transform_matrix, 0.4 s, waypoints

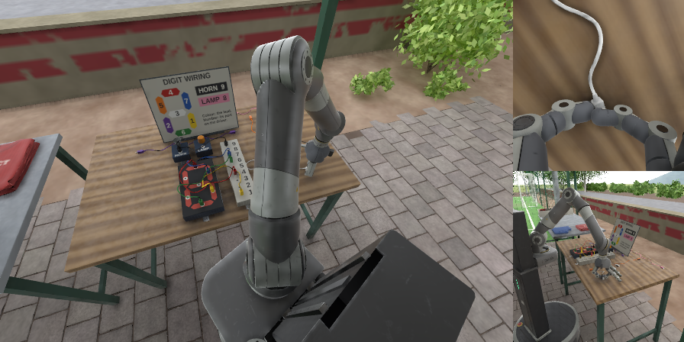R 276 -452 815, 6 4 -100, 53 -85 0, 0, tips 0 -17 160, 30 126 155, 0 2 151, -30 126 155. Base. Head -41 53. Camera -3 108 1559, 46 -39 -80, -65 -76 0
matrix: 0.844 0.534 0.059 0.276 0.532 -0.846 0.040 -0.452 0.071 -0.003 -0.997 0.815; gripper: 0.000; thumb: 0.000 -0.017 0.160; index: 0.030 0.126 0.155; middle: 0.000 0.002 0.151; ring: -0.030 0.126 0.155
base: 0.000 0.000 0.000
head: -0.707 0.923

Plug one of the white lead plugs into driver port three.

matrix: 0.844 0.533 0.059 0.276 0.531 -0.846 0.040 -0.452 0.071 -0.002 -0.997 0.811; thumb: 0.000 -0.001 0.147; middle: 0.000 -0.014 0.141
base: 0.000 0.000 0.001
